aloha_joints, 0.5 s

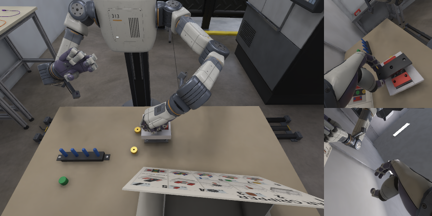R joints 36 27 -23 107 -55 26 26, 604 -60 338, 84 38 38, -50 81 29, 38, tips 15 20 124, 24 73 125, 6 73 125, -10 40 66, -21 39 60. L joints 77 30 -65 63 105 -85 -59, 626 143 111, -5 0 -100, 1 100 0, 32, tips 15 -23 124, 24 -70 125, 5 -69 125, -11 -42 56, -22 -42 51. Torso joints 626. Camera 980 152 607, -67 2 -74, 2 100 1
[1.349, 0.532, -1.130, 1.106, 1.834, -1.484, -1.025, 0.33, 0.015, -0.023, 0.124, 0.024, -0.070, 0.125, 0.005, -0.069, 0.125, -0.011, -0.042, 0.056, -0.022, -0.042, 0.051, 0.632, 0.467, -0.408, 1.874, -0.960, 0.447, 0.456, 0.40, 0.015, 0.020, 0.124, 0.024, 0.073, 0.125, 0.006, 0.073, 0.125, -0.010, 0.040, 0.066, -0.021, 0.039, 0.060, 0.626]

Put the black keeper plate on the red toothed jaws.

[1.349, 0.532, -1.130, 1.105, 1.836, -1.486, -1.025, 0.17, 0.019, -0.060, 0.110, 0.022, -0.050, 0.119, 0.005, -0.051, 0.118, -0.011, -0.043, 0.056, -0.021, -0.041, 0.052, 1.063, 0.675, -1.085, 1.884, -0.694, -0.373, 0.886, 0.40, 0.015, 0.020, 0.124, 0.024, 0.073, 0.125, 0.006, 0.073, 0.125, -0.010, 0.040, 0.065, -0.021, 0.039, 0.059, 0.626]
